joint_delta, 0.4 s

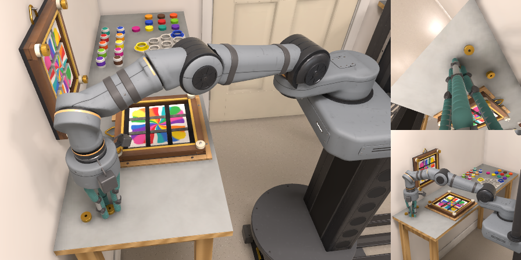R joints -10 -9 69 38 -25 87 -96, 697 201 17, -1 0 -100, 100 0 -1, 22. Torso joints 702. Camera 544 667 700, -9 -72 -69, -99 12 0

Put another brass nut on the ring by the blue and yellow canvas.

R502498451515483542474491
